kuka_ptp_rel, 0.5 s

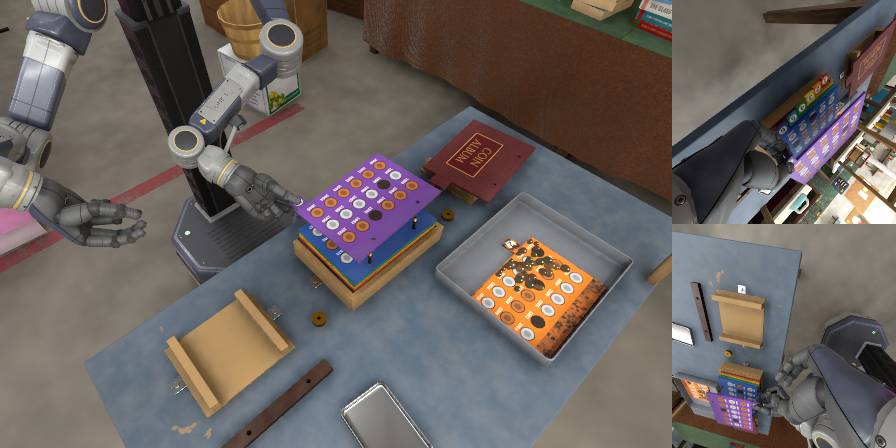R joints 61 59 -38 74 80 -106 119, 536 -354 213, 49 85 -20, -10 -18 -98, 19, tips 15 30 124, 24 64 125, 6 64 125, -10 40 66, -22 40 59. L joints -29 68 -86 43 7 -91 -93, 608 -97 123, 96 22 19, -11 -33 94, 0, tips 18 -43 123, 23 -59 125, 7 -55 124, -10 -43 56, -22 -41 51. Torso joints 566. Base. Camera 1064 -380 727, -47 40 -79, 66 75 -2

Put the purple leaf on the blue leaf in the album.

R: PTP_REL {A1 0.05, A2 0.00, A3 0.02, A4 -0.08, A5 0.02, A6 -0.02, A7 -0.11}
R: GRIP(19.1)
L: PTP_REL {A1 -0.61, A2 -0.16, A3 0.05, A4 -0.92, A5 -0.02, A6 0.39, A7 0.20}
L: GRIP(0.5)
L: SET_thumb({thumb_x -1.4, thumb_y 0.1, thumb_z 0.0})
